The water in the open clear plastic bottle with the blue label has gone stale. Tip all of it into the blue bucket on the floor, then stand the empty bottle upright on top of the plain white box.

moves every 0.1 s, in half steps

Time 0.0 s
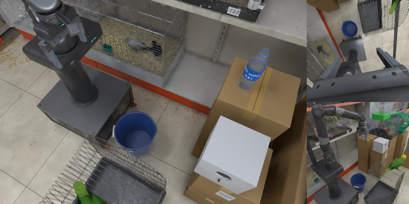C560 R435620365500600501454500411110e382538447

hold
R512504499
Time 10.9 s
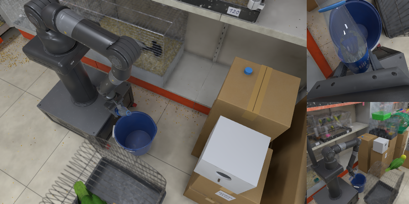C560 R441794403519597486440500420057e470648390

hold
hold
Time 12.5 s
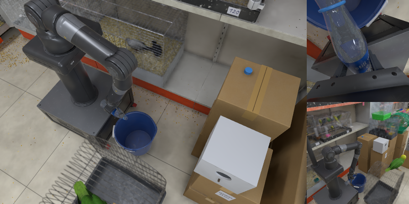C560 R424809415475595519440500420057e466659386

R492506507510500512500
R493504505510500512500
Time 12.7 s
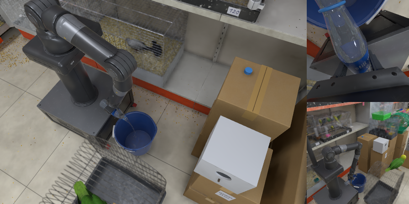C560 R423810416471593522440500420057e466660385

R494504503510500512500
R495504504508500511500
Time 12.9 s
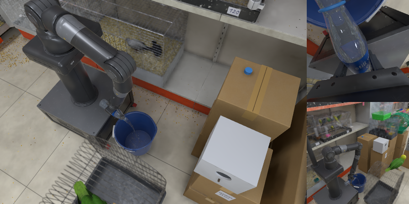C560 R423811417466591525440500420057e465661385

R495504504508500511500
R496502503510500512500
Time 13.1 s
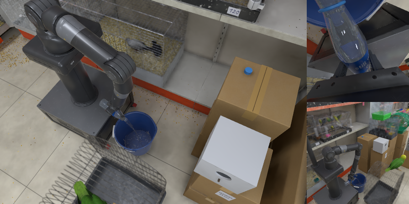C560 R422811417463589528440500420057e464662385

R496500503510500512500
R499498502509500514500
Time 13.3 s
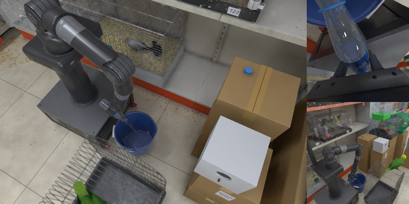C560 R422811417459586531440500420057e464664384

R500496500509500514500
R501494498511500513500
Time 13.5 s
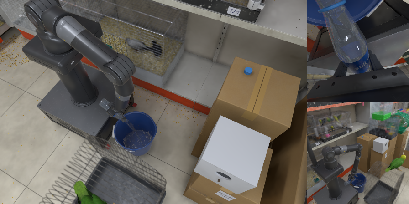C560 R422811418454582534440500420057e464665384

R502494496511500513500
R504492497510500515500
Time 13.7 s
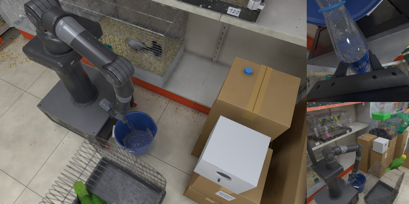C560 R422811417451579537440500420057e463666383

R505490498510500515500
R506488497510500515500
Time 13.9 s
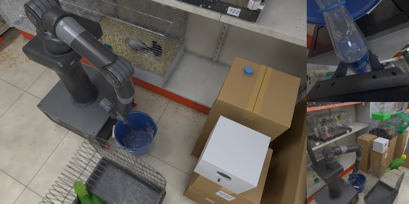C560 R422810417446574540440500420057e462667383

R507488495510500515500
R508486493510500515500
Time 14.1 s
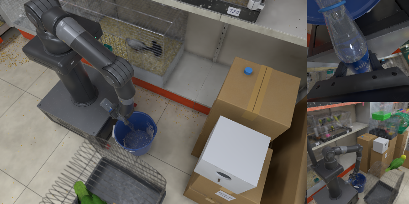C560 R423809416442570543440500420057e462668383

R508488493512500516500
R508488493512500516500
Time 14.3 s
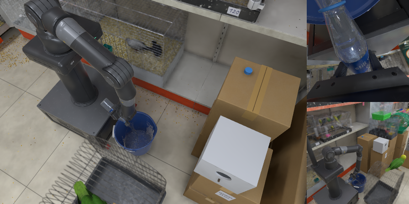C560 R424807416439565546440500420057e462669383

R508488493510500515500
R511486492510500515500
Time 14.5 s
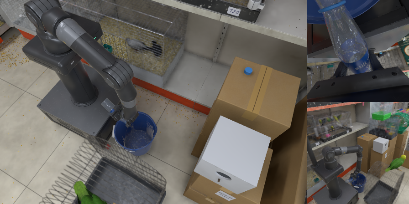C560 R424806415436560548440500420057e461671383

R511488492512500516500
R511488492512500516500
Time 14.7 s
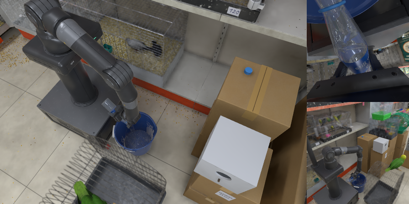C560 R426805414433555550440500420057e461673384

R511488492511500513500
R509490491510500512500
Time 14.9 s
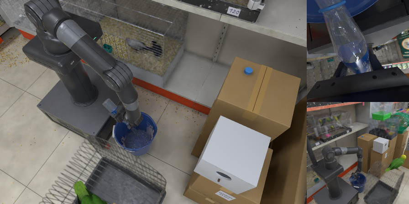C560 R427803413430548553440500420057e460676384

hold
hold
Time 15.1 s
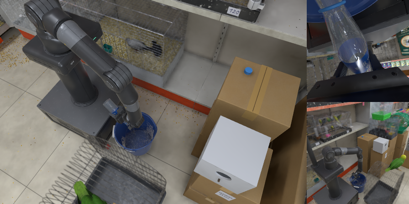C560 R428803413428544554440500420057e460677384

R502500501
hold
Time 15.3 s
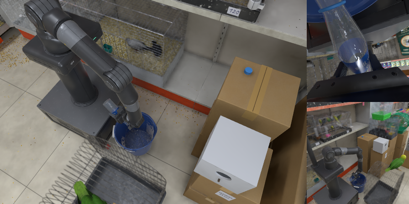C560 R428803413428544554440500420057e460677384

hold
hold
